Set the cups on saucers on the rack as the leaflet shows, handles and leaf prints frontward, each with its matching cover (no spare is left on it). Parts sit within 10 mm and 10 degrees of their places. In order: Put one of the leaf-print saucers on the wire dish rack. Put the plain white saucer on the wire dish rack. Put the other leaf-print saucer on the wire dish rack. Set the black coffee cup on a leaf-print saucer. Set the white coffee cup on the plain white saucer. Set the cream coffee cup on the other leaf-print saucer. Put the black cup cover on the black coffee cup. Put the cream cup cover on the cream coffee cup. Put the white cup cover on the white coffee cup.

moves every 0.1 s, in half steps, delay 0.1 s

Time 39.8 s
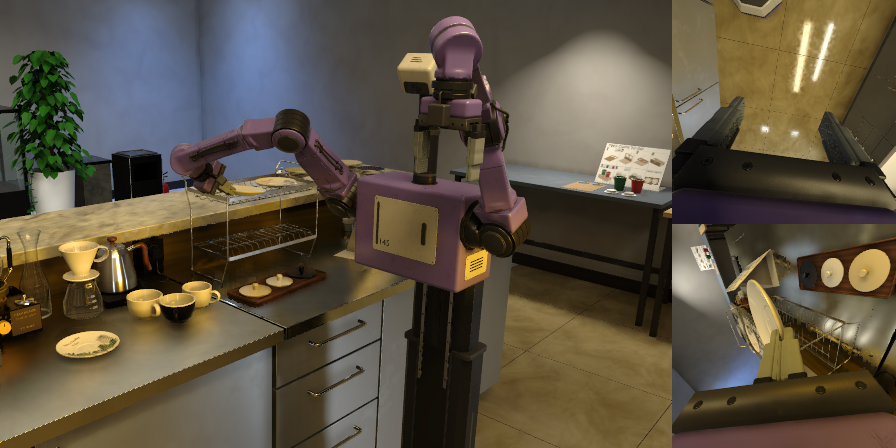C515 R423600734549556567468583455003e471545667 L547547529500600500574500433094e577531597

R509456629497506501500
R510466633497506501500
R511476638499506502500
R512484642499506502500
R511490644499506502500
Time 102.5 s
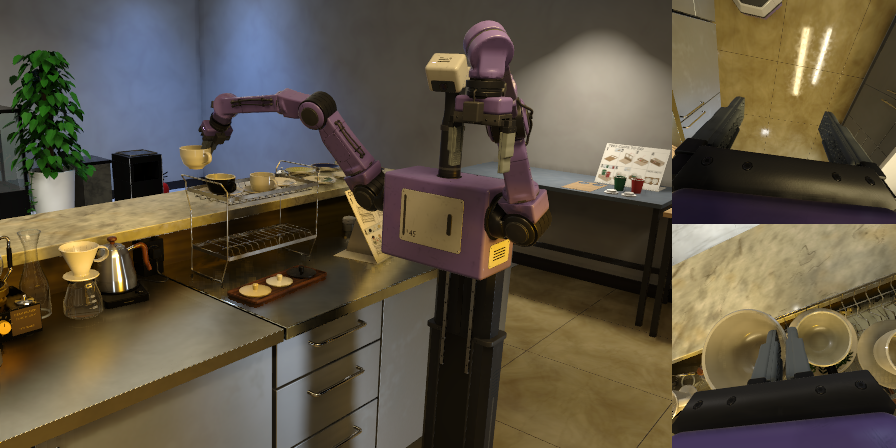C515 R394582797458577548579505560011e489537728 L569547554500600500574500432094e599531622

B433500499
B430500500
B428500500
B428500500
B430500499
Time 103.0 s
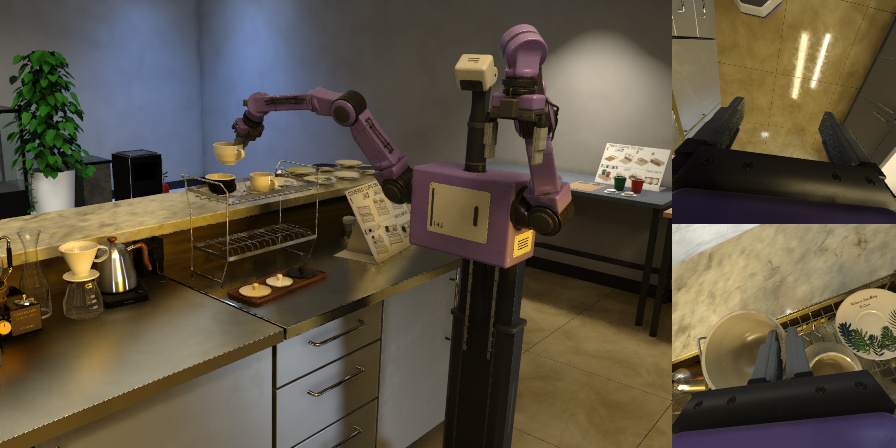C515 R417582823458577548580506560011e513537754 L593547580500600500574500432094e623531648

B433500500
B437500500
B443500500
B450500499
B458500500
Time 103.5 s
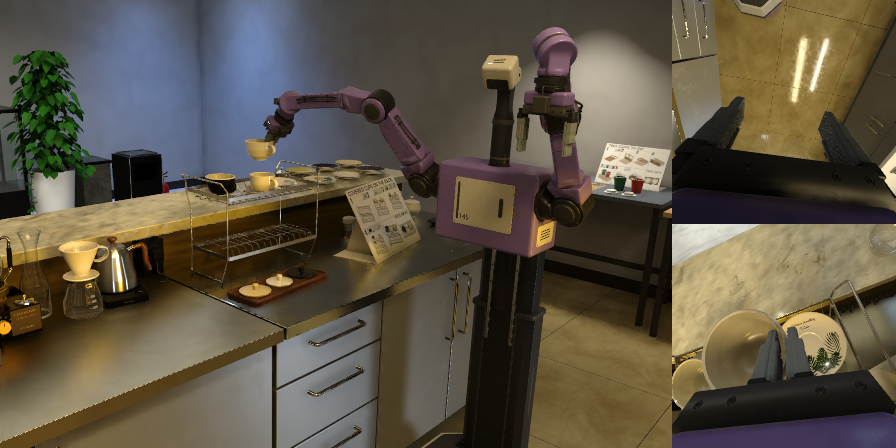C515 R441582849458577548580506560011e536537779 L616547606500600500574500432094e646531673

B466500500
B476500500
B486500500
hold
hold
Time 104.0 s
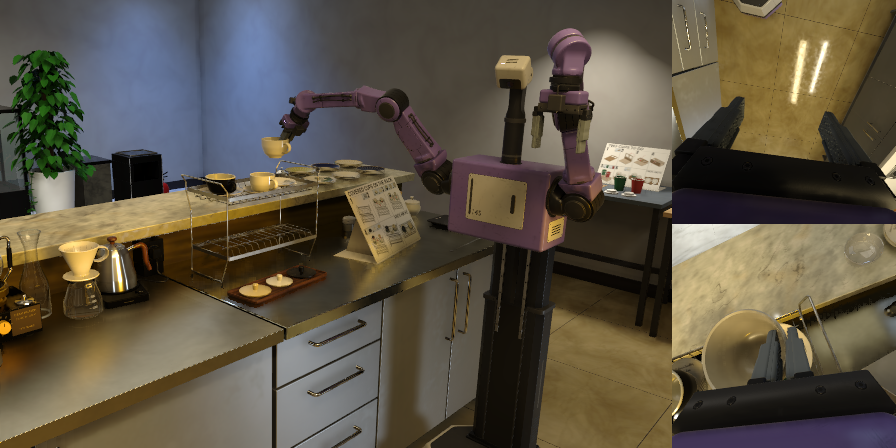C515 R452582861458577548580506560011e547537791 L627547617500600500574500432094e657531685

hold
hold
hold
hold
hold
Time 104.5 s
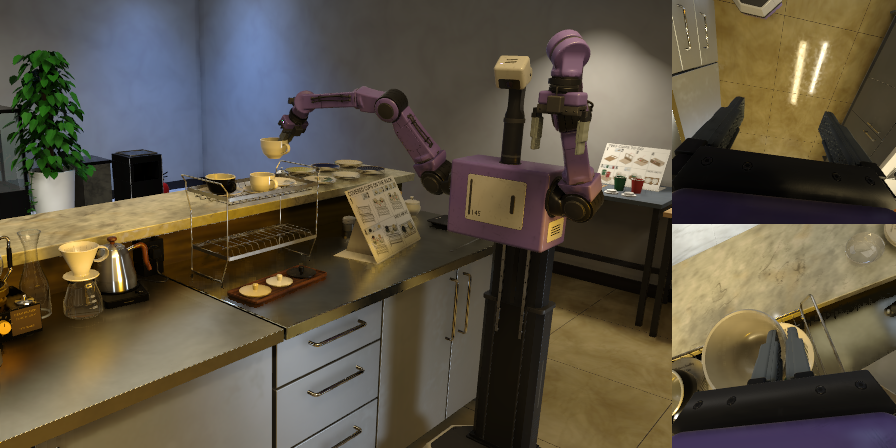C515 R451582860458577548580505560011e547537791 L626547617500600500574500432094e657531685

hold
hold
R501508498
R502520501
R504544501499500502500
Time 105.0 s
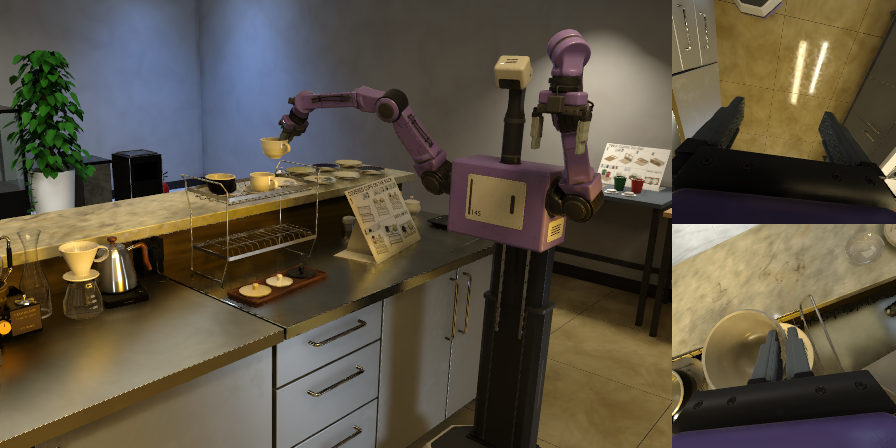C515 R451582860458577548580506560011e547537791 L626547617500600500574500432094e657531685

R504566501
R504582501501498504500
R502584501
R503570499
R504548499
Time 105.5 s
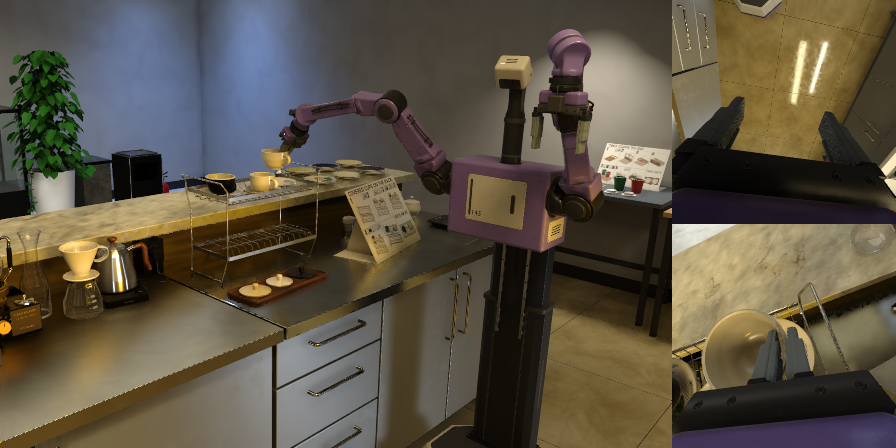C515 R452594861457576548579507561011e546538790 L626547617500600500574500432094e657531685

R504526499499500502500
hold
hold
hold
hold
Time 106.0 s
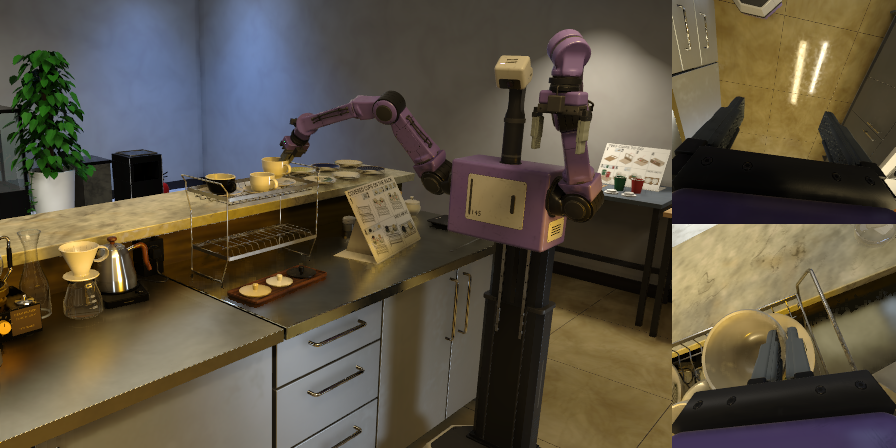C515 R452601861456576548579507561011e545539790 L626547617500600500574500432094e657531685

R502510501499500497500
R502520501499502497500
R502532501499502496500
R502534501499502496500
R503530499
R503522499
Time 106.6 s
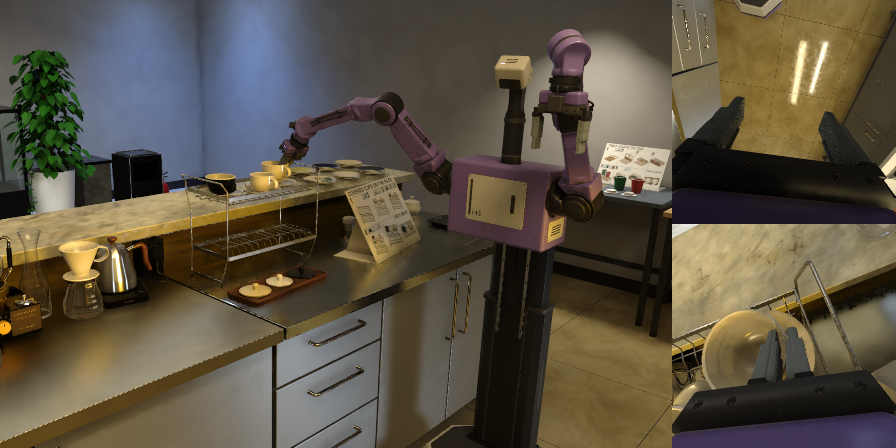C515 R452604861458576549580506560011e543541790 L626547617500600500574500432094e657531685

R503512499
hold
hold
hold
hold
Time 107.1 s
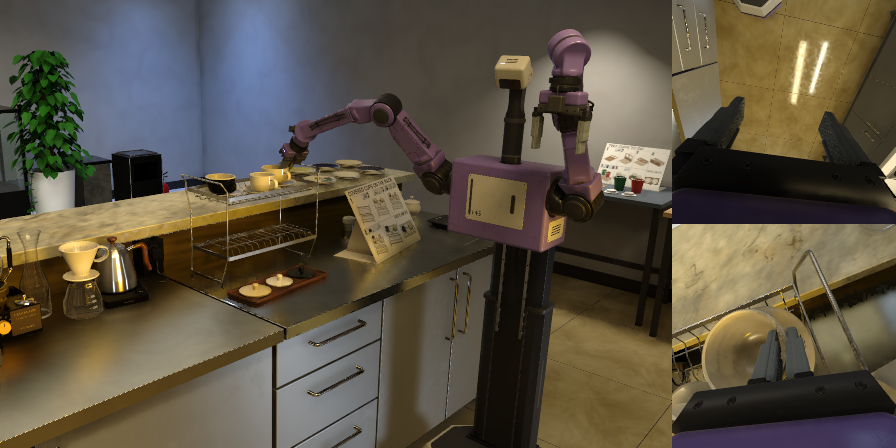C515 R452608861459577549580505560011e542541790 L626547617500600500574500432094e657531685

R500500500500500500515
hold
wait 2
R500498500
R500490500
R500476500e502498494
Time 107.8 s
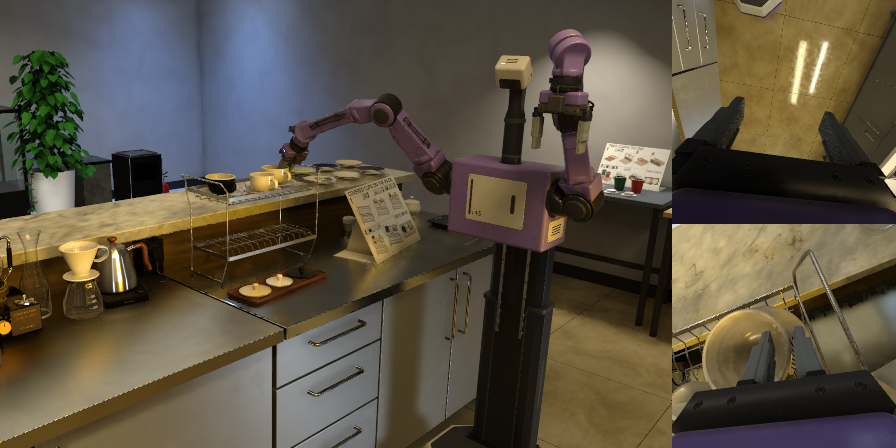C515 R452608861459577549580505560026e542541790 L626547617500600500574500432094e657531685

R503454497
R507436490
R522426465500504500500
R533428435500506500503
R538446401503514499500
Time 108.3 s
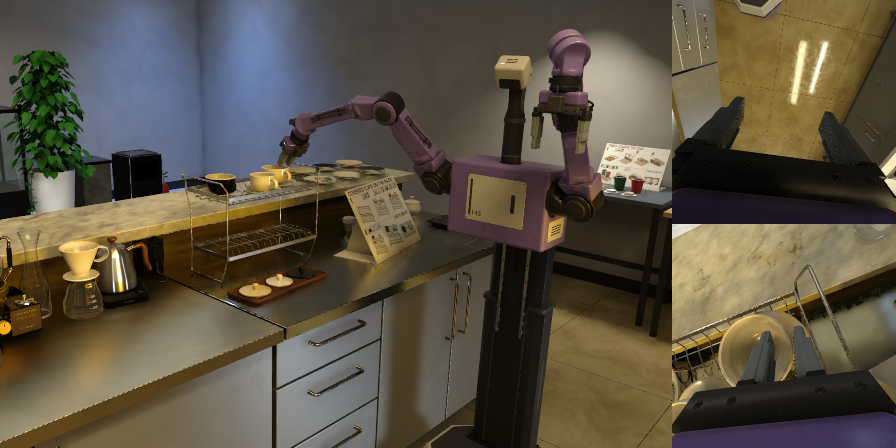C515 R453600860459577549580505560026e545539788 L626547617500600500574500432094e657531685

R533468376503520499503
R528488360503524499500e526518372
R524498352503526499503e524530371
R524504352503526499500
R525508355503528499503
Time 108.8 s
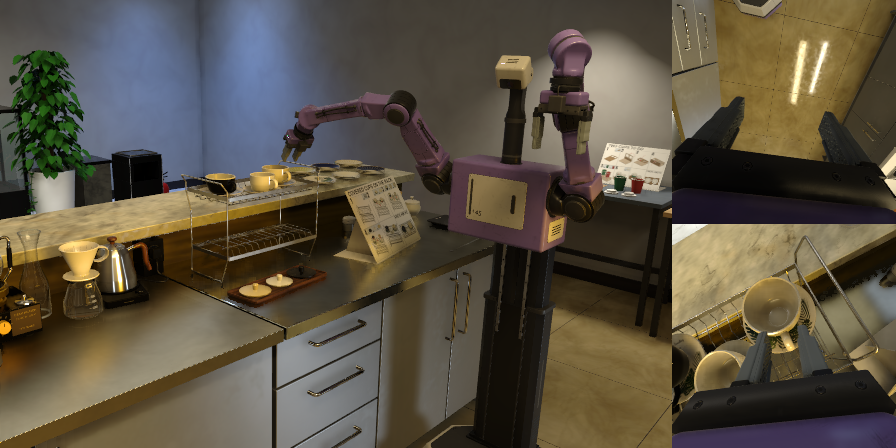C515 R459592837465576554587505550035e552539767 L627547617500600500574500432094e657531685

R526514364503528499500
R526524372503528499500
R522536385503528499500
R520552397503528499500e506556435
R519566414503528499500
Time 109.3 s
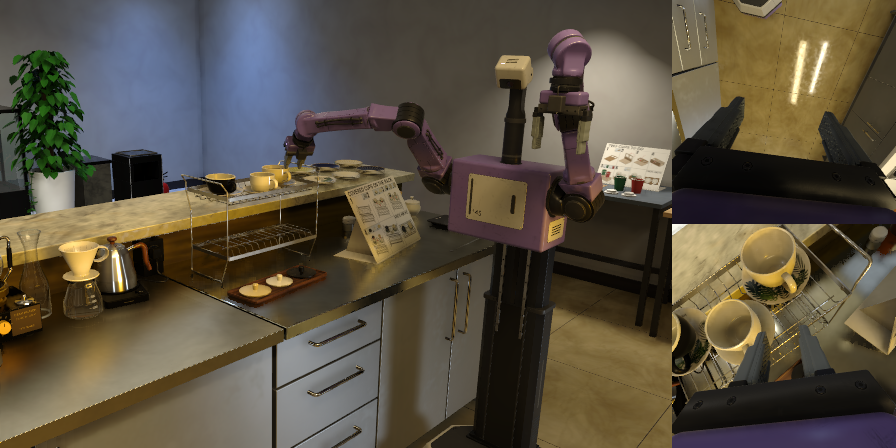C515 R464595811475575561594504533038e556547749 L627547617500600500574500432094e657531685

R517582426503528499503
R517596440503528499500
R516608455503526497500
R516624469503526497500e471568472
R514634481503526497500e465574478
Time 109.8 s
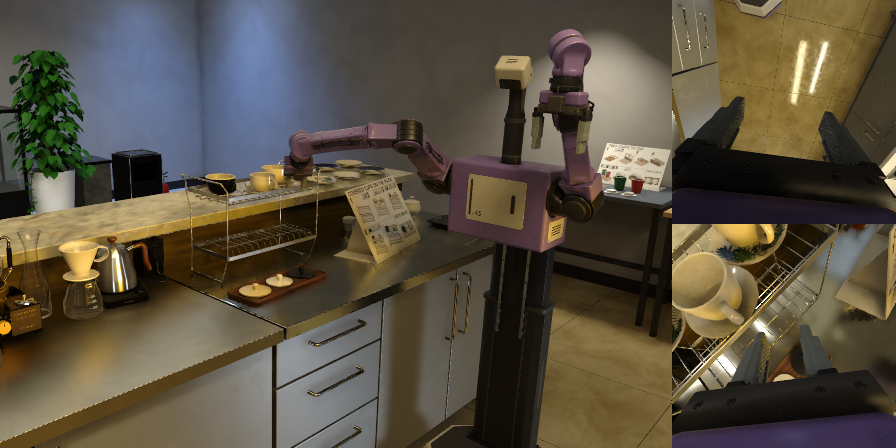C515 R467608797486574566598503517041e555558740 L626547617500600500574500432094e657531685

R514644488503528499500e461578483
R513648493503528499500e459580491
R514650496503528499500e457582497
R514650496503526499500e455586503
R514650496503526499500e455590509
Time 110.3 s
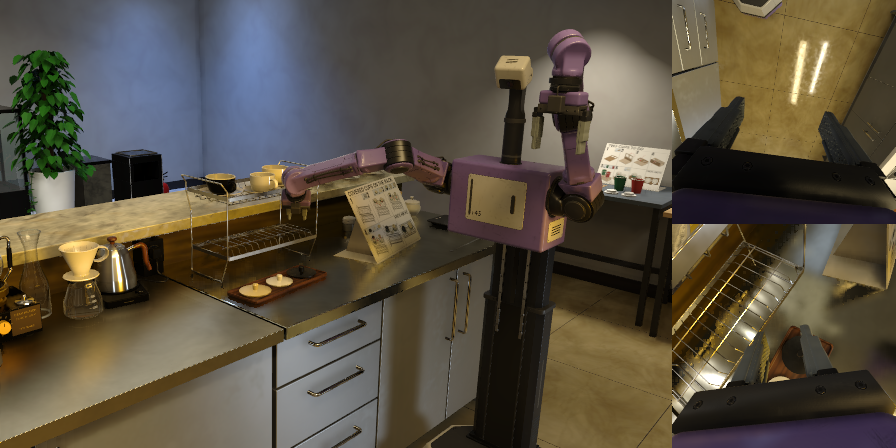C515 R470635794500572569600501499041e547573737 L626547617500600500574500432094e657531685

R514650494503526499500
R512640487501522498500
R512626483501516498500
R509600478500510500500
R509572480
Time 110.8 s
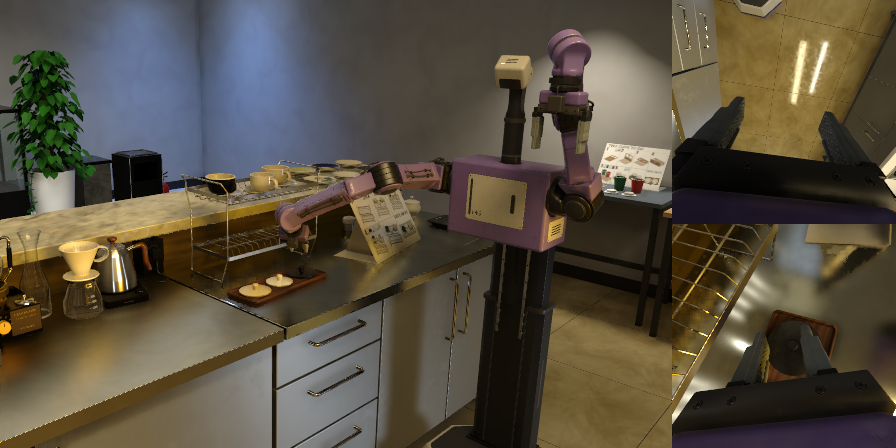C515 R472664792513571570598500482041e539590739 L626547617500600500574500432094e657531685

R505542485
hold
hold
hold
hold
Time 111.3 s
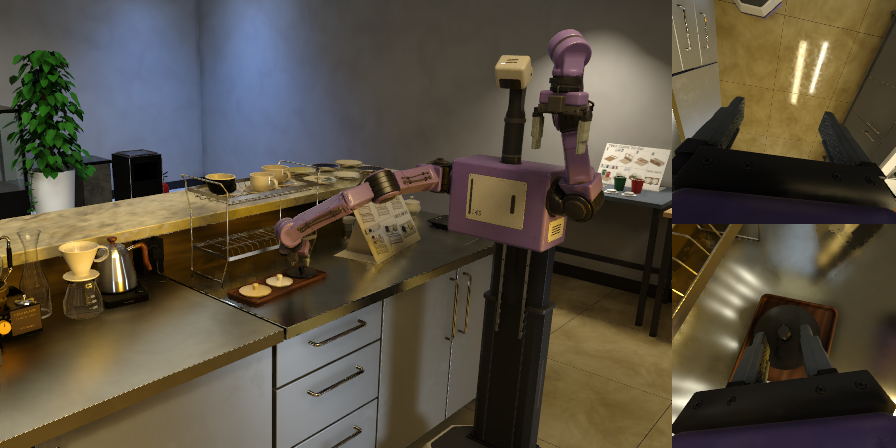C515 R473676789515570569598500478041e537596740 L626547617500600500574500432094e657531685

R500504506
R500510513
R503520522
R504524527
R506526527e494520505
R505524525e497520503
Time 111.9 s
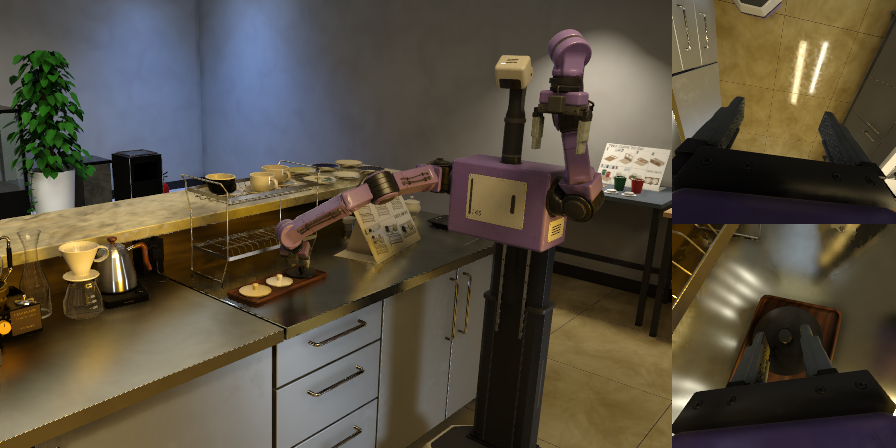C515 R474678792515571569598500478041e537597741 L626547617500600500574500432094e657531685

R505520518
R504514514
R502508507498500499500
hold
hold
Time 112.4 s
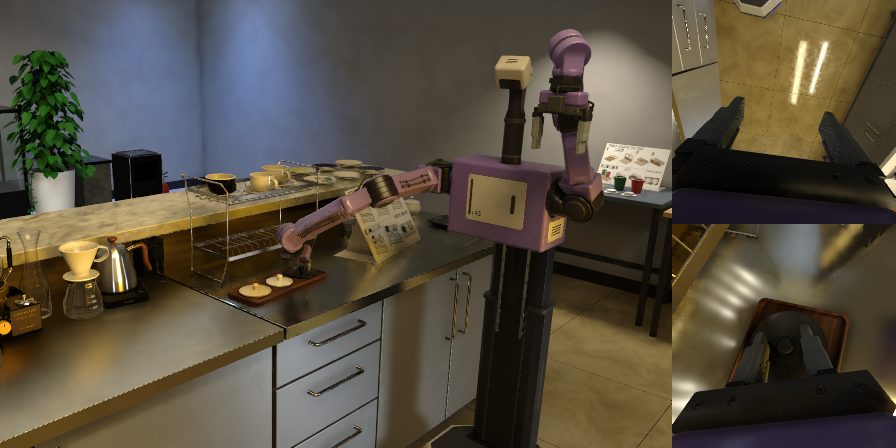C515 R474682795515571569598500479041e536600742 L626547617500600500574500432094e657531685

R500500500500500500460
hold
hold
hold
hold
hold
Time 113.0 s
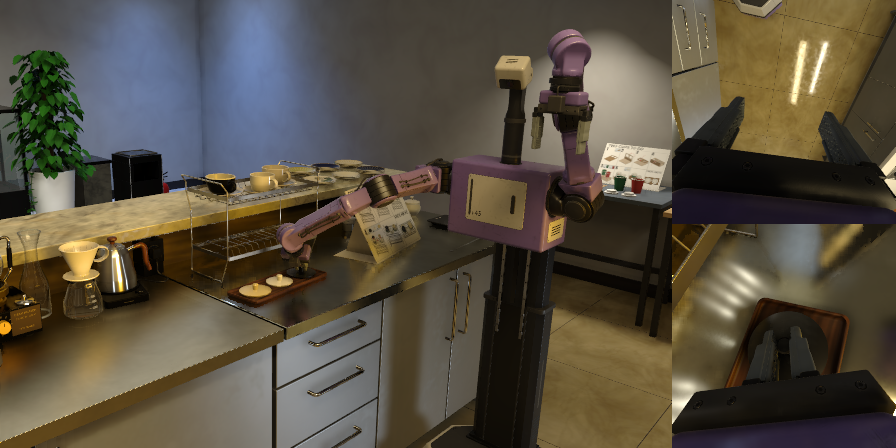C515 R474682795515571569598500478019e536600742 L626547617500600500574500432094e657531685

R500488500
R500472500
R500442500
R500416500
R502388501e520434483
R502370501
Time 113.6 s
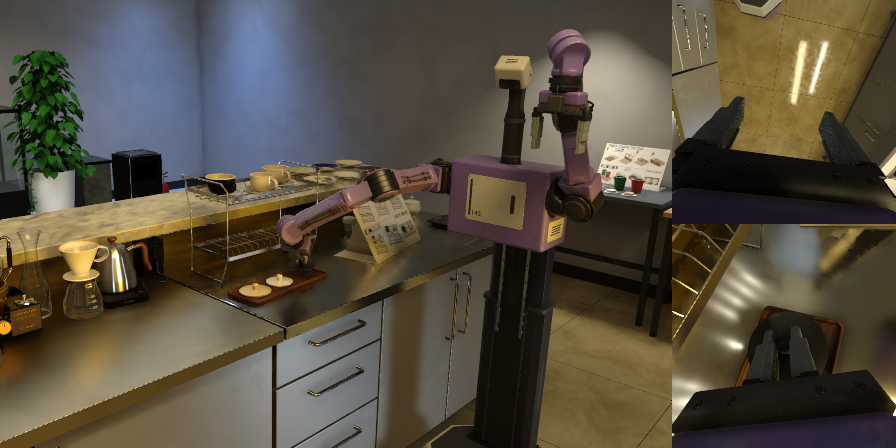C515 R474675795515571569598500479019e537595741 L626547617500600500574500432094e657531685

R502358501
R502354501
R502352501e526422498
R500352500e527428500
R500352500
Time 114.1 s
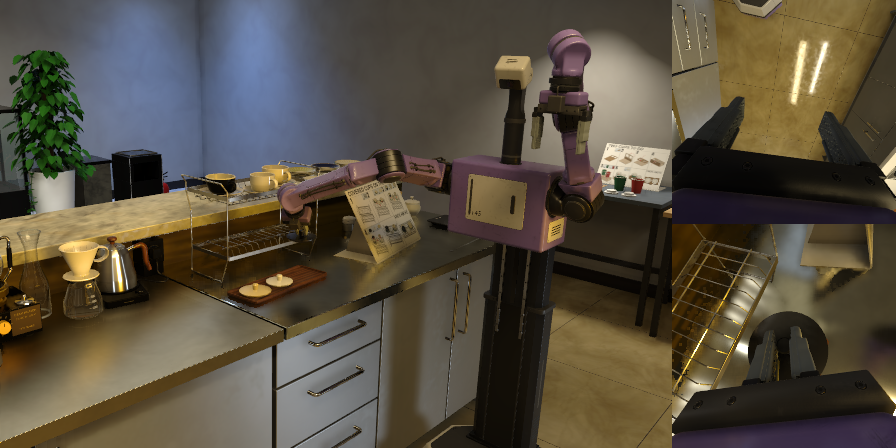C515 R474649795515571569598500479019e542579739 L626547617500600500574500432094e657531685

R500352500
R501354503
R501354503e520440517
R501354503e517446518
R499354502
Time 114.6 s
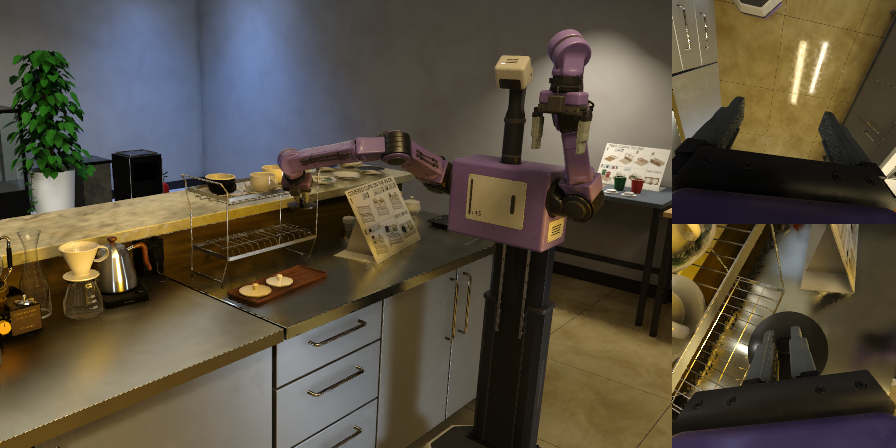C515 R474620795515571569598500479019e547566741 L626547617500600500574500432094e657531685

R494362506500496500500
R485374514500492500500
R469396530500484500500
R453418544502478501500
R432444562502468501500e472488543
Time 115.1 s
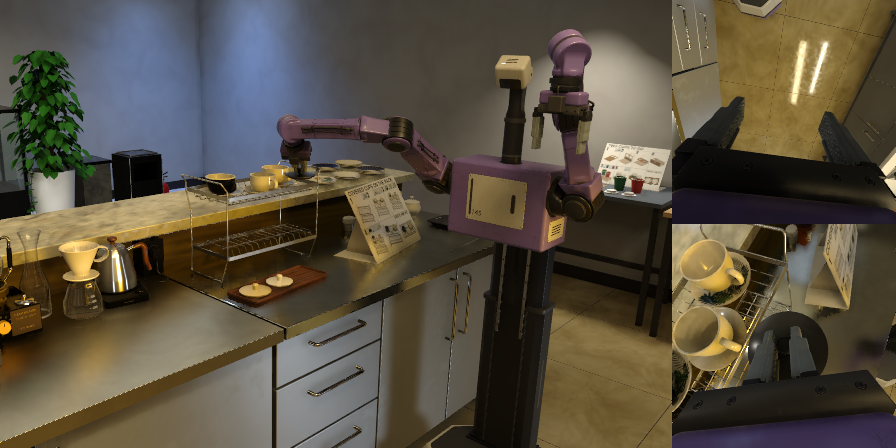C515 R472593798512571569599500484019e548556746 L627547617500600500574500432094e657531685

R418464575502460501500e467494546
R406480586500454500500e463498551
R398486589500450500500
R396490591501450503500
R396492591501448503500
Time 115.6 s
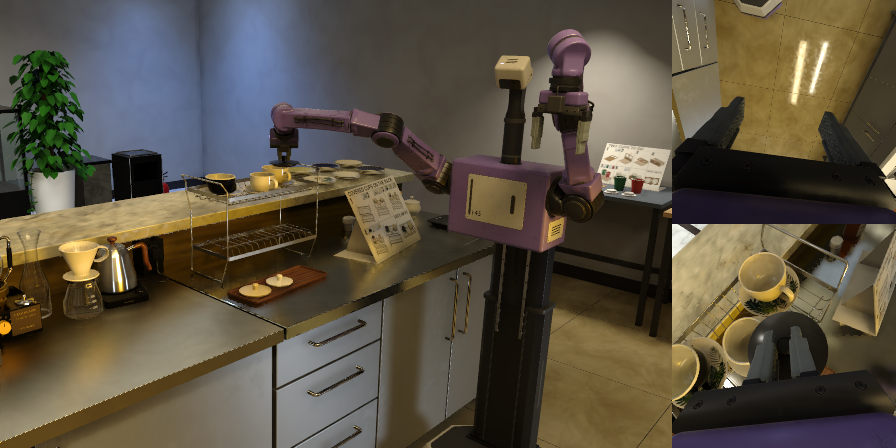C515 R455586813494571570599499510019e541554756 L626547617500600500574500432094e657531685

R396492591501448503500
R396492589501448503500
R405492581501452503500
R416494572501458503500
R434496555501466503500
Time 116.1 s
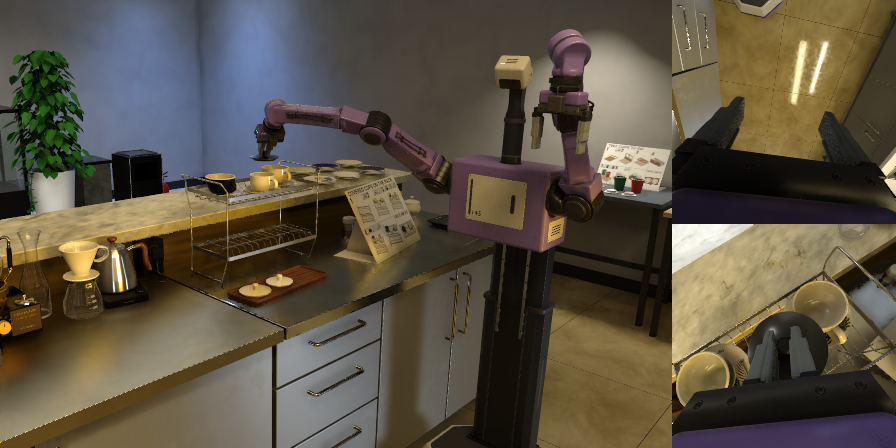C515 R435585830471571564591499542019e533555773 L626547617500600500574500432094e657531685

R454496538499476502500
hold
R487498507
hold
hold
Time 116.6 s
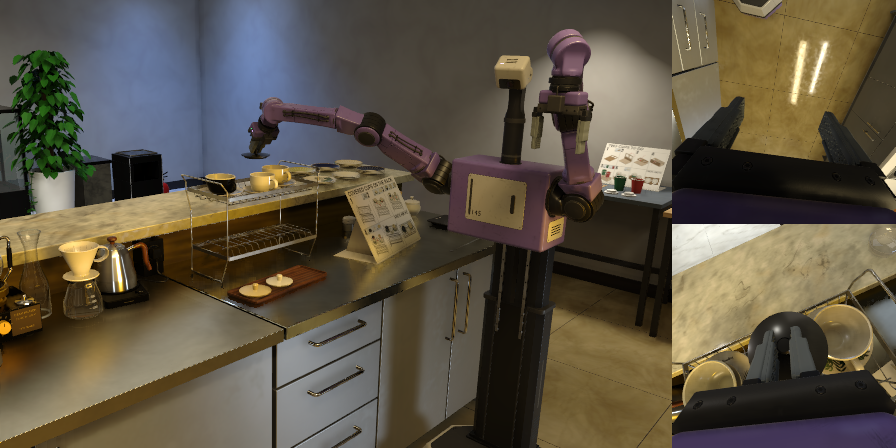C515 R428584836463571559585500553019e529557783 L626547617500600500574500432094e657531685

hold
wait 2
R502498501 B501500500
B509500500
B523500500
B538500501
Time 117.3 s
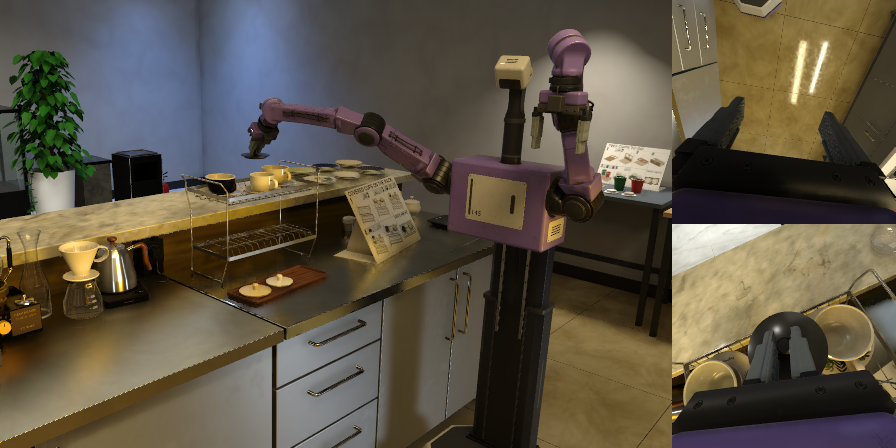C515 R428584836462571559585500553019e528557782 L626547617500600500574500432094e656531684

R489504488503500499500 B550500501
B557500501
B558500501
B553500501
B543500501
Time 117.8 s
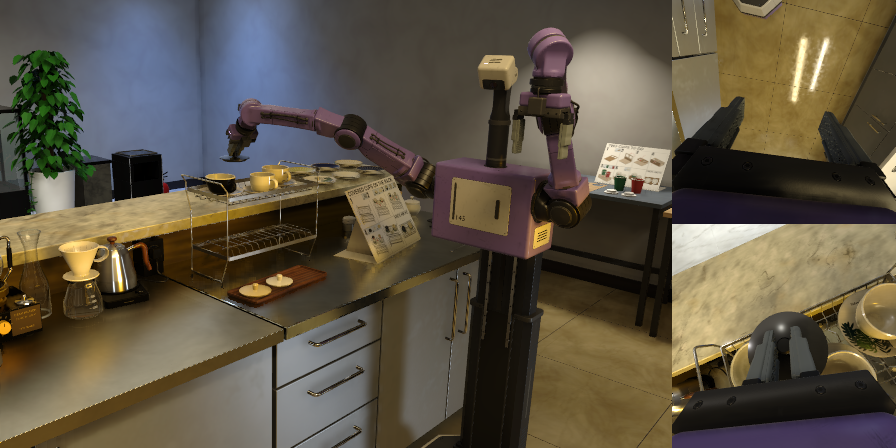C515 R409585815463571560584499554019e511557764 L608548596500600500574500432094e639531666

B529500501
hold
hold
hold
hold
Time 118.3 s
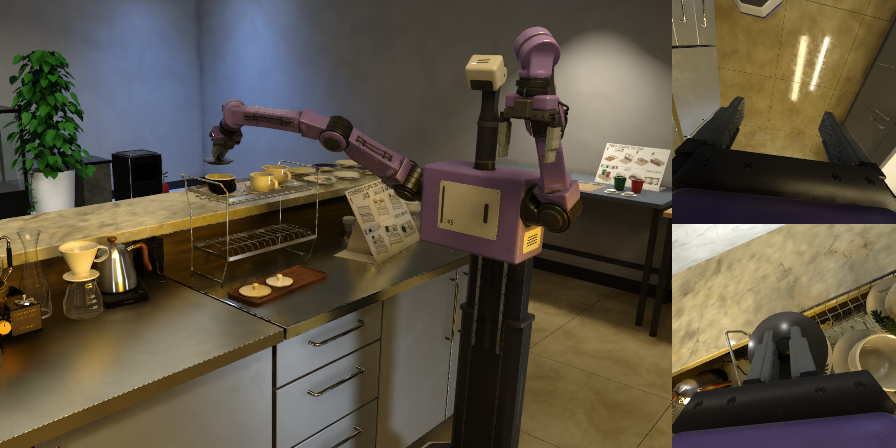C515 R400585805462571560584499554019e503557754 L600548587500600500574500433094e631531656

hold
hold
hold
hold
hold
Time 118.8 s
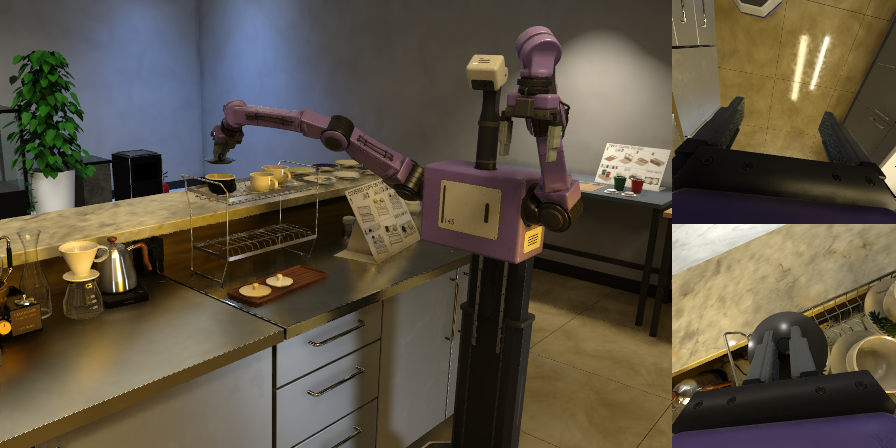C515 R401585806462571559584500554019e503557754 L600548587500600500574500433094e631531656

R505510504
R503526503499500502500
R501538503
R501540503
R503528503
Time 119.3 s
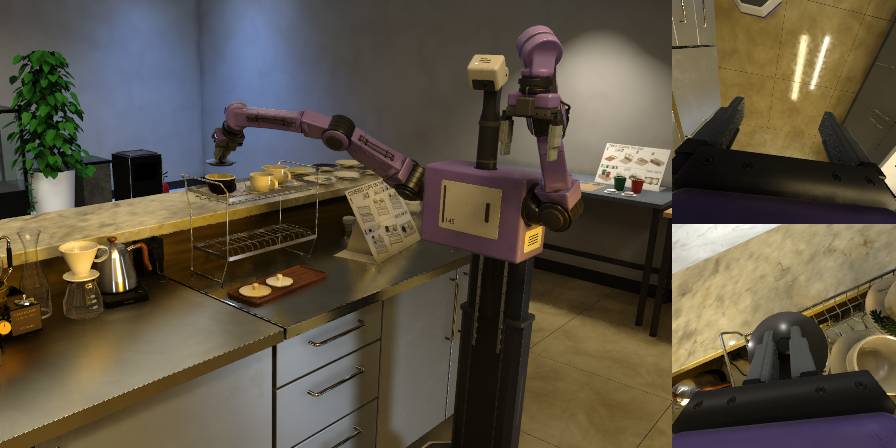C515 R401587807462571559584500554019e503557753 L601547588500600500574500433094e631531656

hold
hold
hold
R501500498
hold
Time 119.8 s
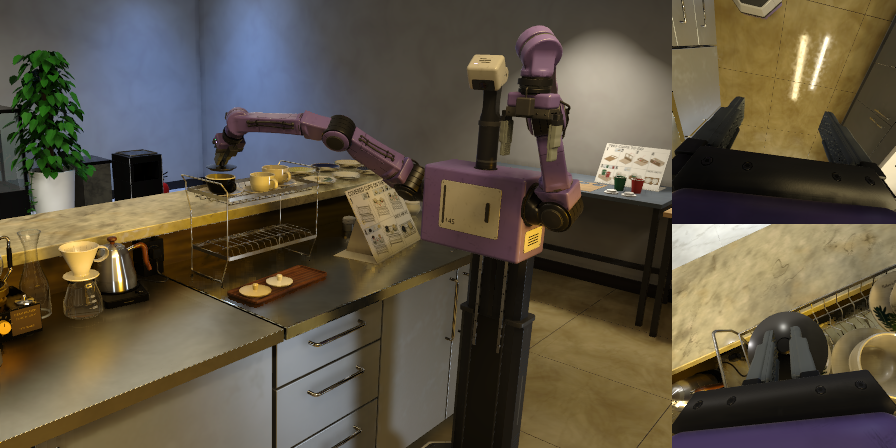C515 R402591807462571559584501554019e503557751 L601547588500600500574500433094e631531656

hold
hold
R500510500
R501520498501500503500
R499534497
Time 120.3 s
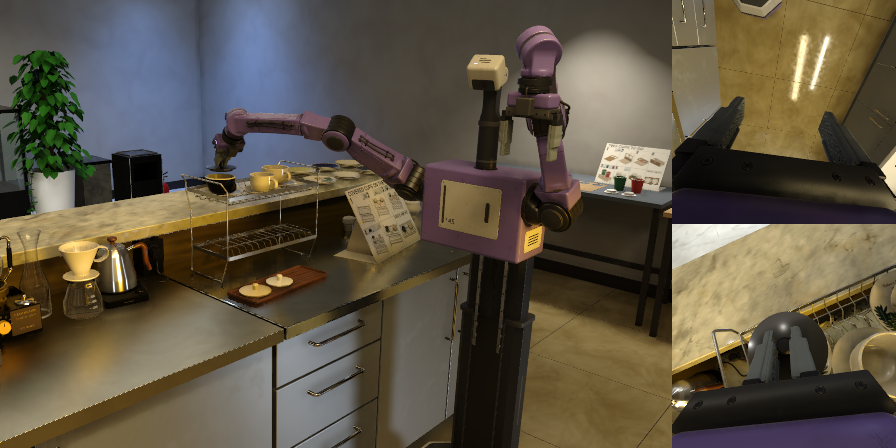C515 R401592807462571559584501554019e503557751 L601547588500600500574500433094e631531656

R497538497502502501500
R499534497
R499526497
R501516498500500500500
hold
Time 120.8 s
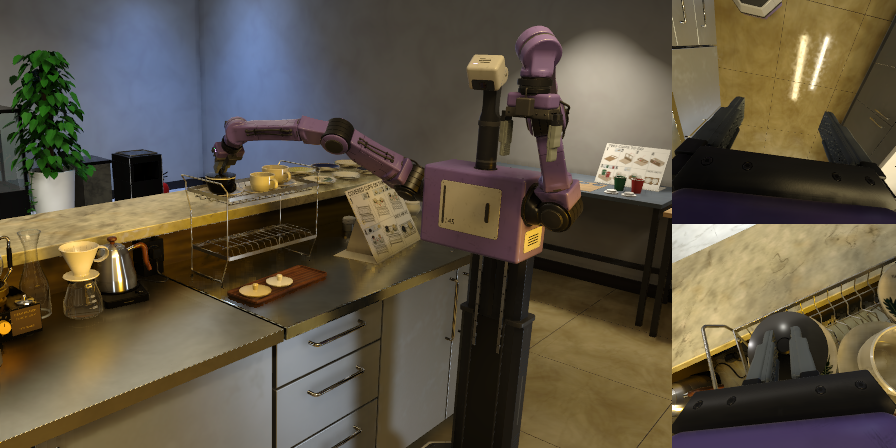C515 R401599807462570560585501553019e502559749 L601547588500600500574500433094e631531656

hold
hold
hold
hold
R499500502500500500521
hold
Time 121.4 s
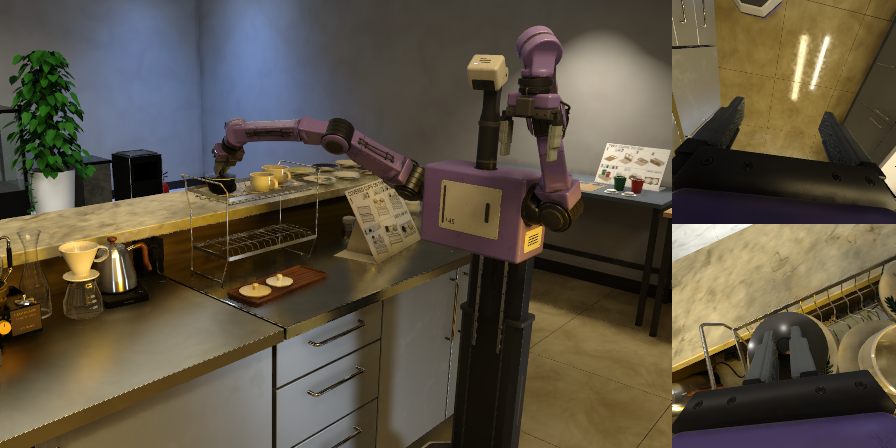C515 R401599807462570560585501553019e502559749 L601547588500600500574500433094e631531656

hold
hold
R503494499
R503484497
R507464490
R512442483
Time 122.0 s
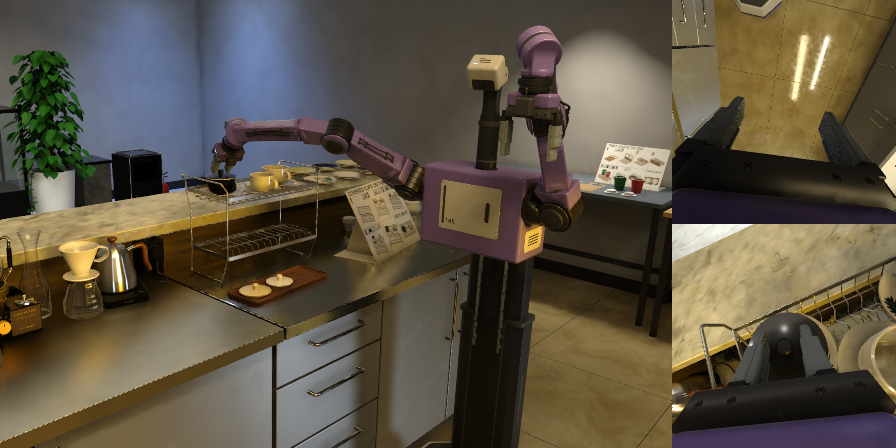C515 R401599807462570560585501553040e503559749 L601547588500600500574500433094e631531656

R524432464
R538434439500502500500
R551452411500504500500e551464426
R562474390500506500500
R568494377500508500500
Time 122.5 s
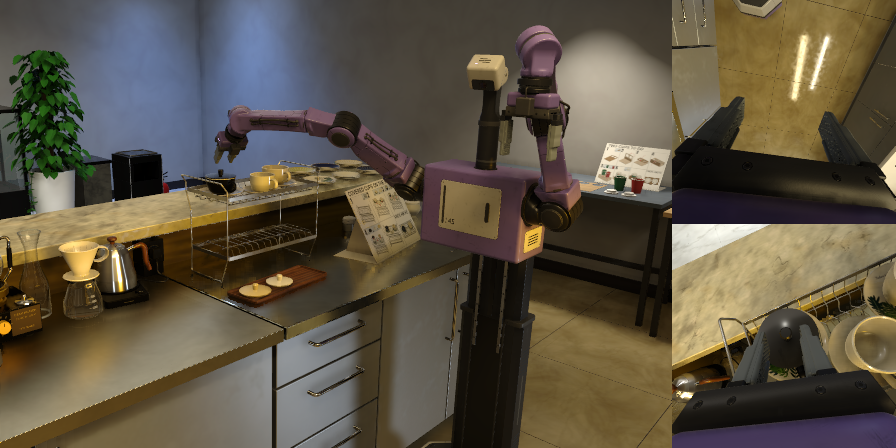C515 R406588799462570560585501553040e508552744 L601547588500600500574500433094e631531656

R572508372500510500500
R571520376501510498500
R567532383501510498500
R561546393499510497500e552518422
R556562404499510497500
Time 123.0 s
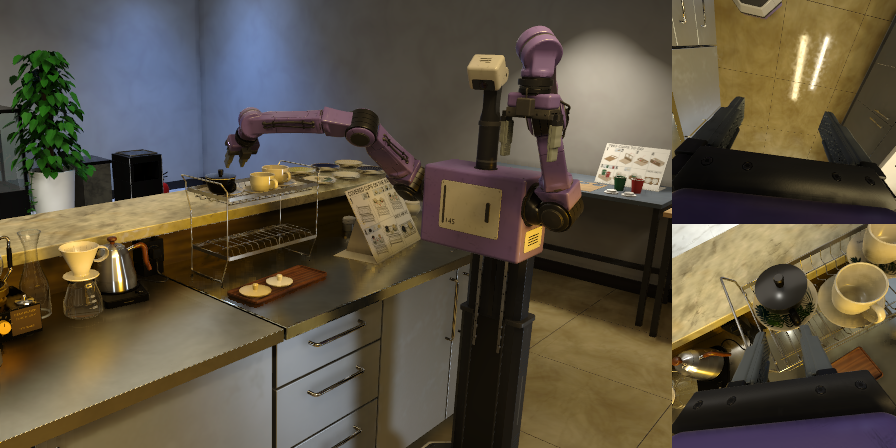C515 R419588775465570562588501548040e521549725 L601547588500600500574500433094e631531656

R549578419499510497500
R543596430499510497500
R535612444501510498500
R530626457500510500500
R526636464500510500500e501558458
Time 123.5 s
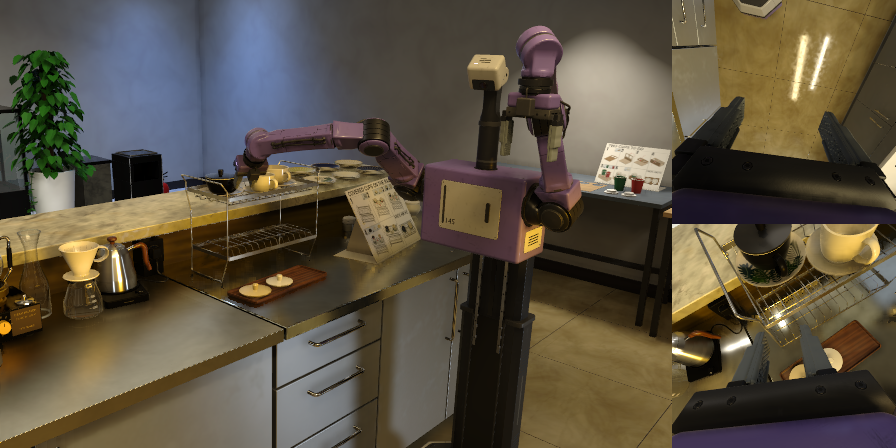C515 R428603759469570564590501543040e528555713 L601547588500600500574500433094e631531656

R522642469498508499500e496564461
R522646471498508499500
R522646471498508499500
R522646471500508500500
R521646473500508500500
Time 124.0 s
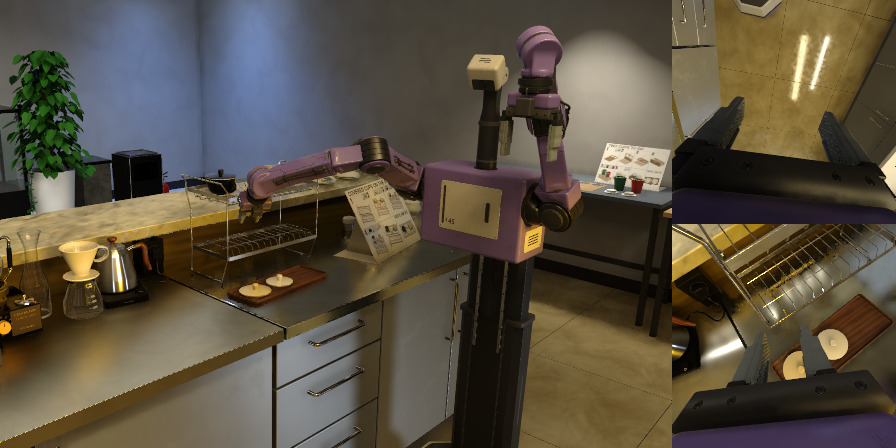C515 R433631752473570566593501537040e527568705 L601547588500600500574500433094e631531656

R521646473500508500500e485582481
R521646473500508500500e484588484
R522642471498508499500e487588488
R522632469498506499500
R522610471
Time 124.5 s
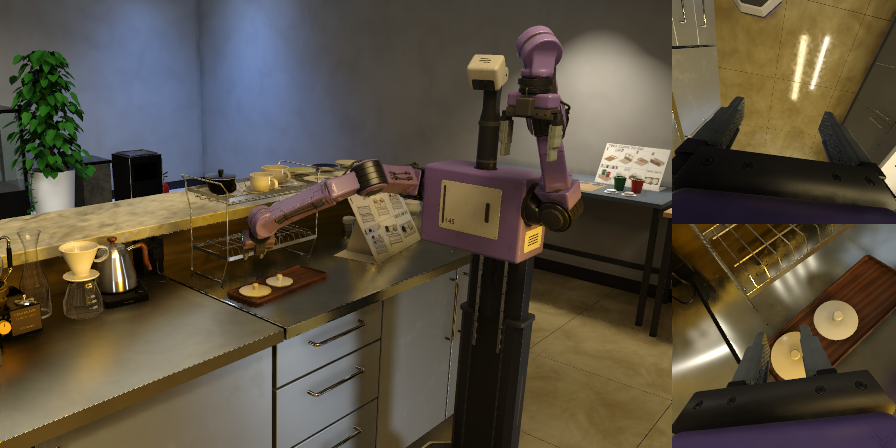C515 R437659747477570568595500532040e524584701 L601547588500600500574500433094e631531656

R518584476500502500500
R512554483
R507530490
hold
hold
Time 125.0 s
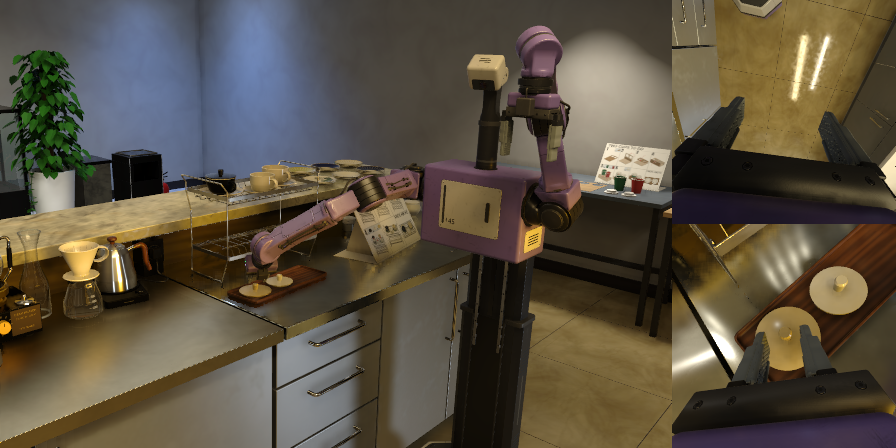C515 R440675742478570568595500530040e524593701 L601547588500600500574500433094e631531656

hold
hold
R498506506
R494512511498500499500
R492520518
R490524524
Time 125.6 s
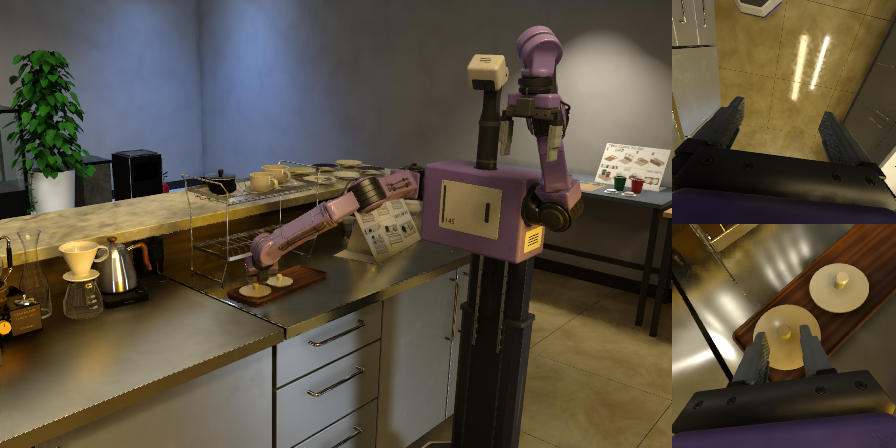C515 R440676743478570568595500530040e523594701 L601547588500600500574500433094e631531656

R492526527
R492524525
R494520519
R496514513
hold
